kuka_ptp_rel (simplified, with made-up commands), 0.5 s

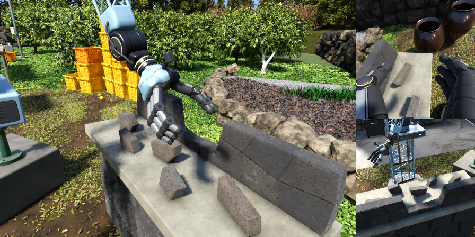R joints -5 30 -38 137 58 -27 99, 484 -423 358, 16 -78 -61, -97 -2 -22, 117, tips 0 -73 176, 30 67 178, 0 67 178, -30 67 178. Torso joints 613. Camera 104 -784 568, 63 68 -37, 74 -67 3

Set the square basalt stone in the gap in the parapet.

PTP_REL {A1 -1.65, A2 6.05, A3 4.95, A4 -5.85, A5 35.46, A6 4.69, A7 -26.05}
GRIP(89.8)
SET_thumb({thumb_x 0.0, thumb_y 12.2, thumb_z -0.2})
SET_index({index_x 0.0, index_y -8.7, index_z 0.1})
SET_middle({middle_x 0.0, middle_y -8.7, middle_z 0.1})
SET_ring({ring_x 0.0, ring_y -8.7, ring_z 0.1})
SET_torso({t1 -0.8})
